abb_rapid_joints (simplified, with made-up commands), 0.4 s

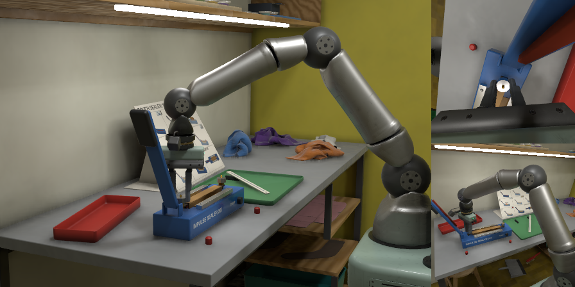R joints -19 30 15 88 -8 63 -79, 525 271 93, 0 0 -100, 91 41 0, 23. Torso joints 387. Camera -116 1472 452, 41 -90 -17, -91 -42 1
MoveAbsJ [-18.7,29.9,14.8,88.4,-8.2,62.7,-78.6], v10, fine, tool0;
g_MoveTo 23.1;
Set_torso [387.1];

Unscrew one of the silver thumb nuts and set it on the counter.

MoveAbsJ [-12.5,31.0,23.7,88.4,-13.4,63.4,-123.8], v100, fine, tool0;
g_MoveTo 0.0;
